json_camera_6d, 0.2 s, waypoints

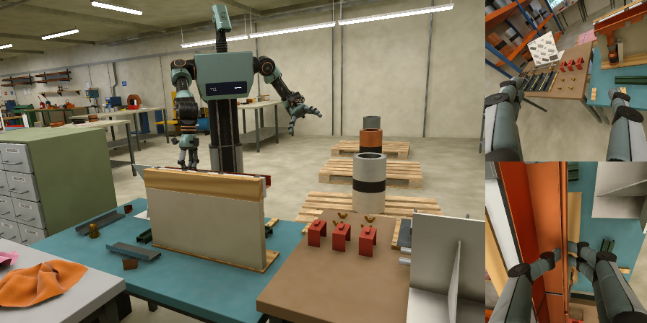R -214 38 1284, -2 99 10, 45 -8 89, 0, tips 0 -13 144, 12 5 145, -12 4 145. L 282 -179 1486, 6 59 -81, -80 51 31, 126, tips 0 75 145, 12 -74 147, -12 -74 147. Base. Camera 614, -6 -97 -23
{"right": {"position": [-0.214, 0.038, 1.284], "rotation": [-0.891, -0.063, 0.449, 0.453, -0.079, 0.888], "gripper": 0.000, "thumb": [0.000, -0.013, 0.144], "index": [0.012, 0.005, 0.145], "middle": [-0.012, 0.004, 0.145]}, "left": {"position": [0.282, -0.179, 1.486], "rotation": [-0.594, -0.628, -0.503, -0.802, 0.509, 0.312], "gripper": 0.126, "thumb": [0.000, 0.075, 0.145], "index": [0.012, -0.074, 0.147], "middle": [-0.012, -0.074, 0.147]}, "base": [0.000, 0.000, 0.000]}

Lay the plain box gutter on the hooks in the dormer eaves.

{"right": {"position": [-0.214, 0.038, 1.283], "rotation": [-0.891, -0.060, 0.450, 0.454, -0.086, 0.887], "gripper": 0.011, "thumb": [0.000, -0.018, 0.144], "index": [0.012, 0.014, 0.145], "middle": [-0.012, 0.015, 0.145]}, "left": {"position": [0.282, -0.179, 1.486], "rotation": [-0.595, -0.627, -0.503, -0.802, 0.510, 0.312], "gripper": 0.126, "thumb": [0.000, 0.075, 0.145], "index": [0.012, -0.074, 0.147], "middle": [-0.012, -0.074, 0.147]}, "base": [0.000, 0.000, 0.000]}
